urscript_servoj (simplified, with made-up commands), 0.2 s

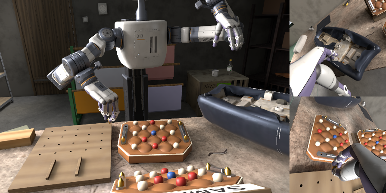R joints 42 53 -23 90 78 -80 -28, 582 -349 99, 0 -1 -100, 71 70 0, 5, tips 15 35 125, 24 54 125, 7 57 126, -10 41 60, -21 40 55. L joints 92 45 -59 111 69 -102 56, 541 188 311, 0 0 -100, -100 0 0, 96, tips 15 12 123, 21 -106 124, 4 -106 125, -13 -107 122, -28 -104 102. Torso joints 695. Base. Camera 1253 -477 436, -86 35 -36, 38 92 -2
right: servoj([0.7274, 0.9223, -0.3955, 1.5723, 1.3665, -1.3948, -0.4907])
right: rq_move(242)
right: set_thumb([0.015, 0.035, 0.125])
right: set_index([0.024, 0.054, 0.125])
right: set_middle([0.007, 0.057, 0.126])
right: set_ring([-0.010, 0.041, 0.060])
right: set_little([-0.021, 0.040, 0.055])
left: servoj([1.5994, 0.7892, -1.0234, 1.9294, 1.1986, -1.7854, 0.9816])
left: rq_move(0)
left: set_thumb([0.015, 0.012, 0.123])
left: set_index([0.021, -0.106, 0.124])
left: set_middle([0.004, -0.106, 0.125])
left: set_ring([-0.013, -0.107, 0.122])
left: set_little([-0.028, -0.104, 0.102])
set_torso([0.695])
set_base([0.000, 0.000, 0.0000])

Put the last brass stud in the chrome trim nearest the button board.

right: servoj([0.7465, 0.8611, -0.4394, 1.5991, 1.3822, -1.4260, -0.5423])
right: rq_move(255)
right: set_thumb([0.016, 0.042, 0.123])
right: set_index([0.023, 0.051, 0.125])
right: set_middle([0.006, 0.053, 0.124])
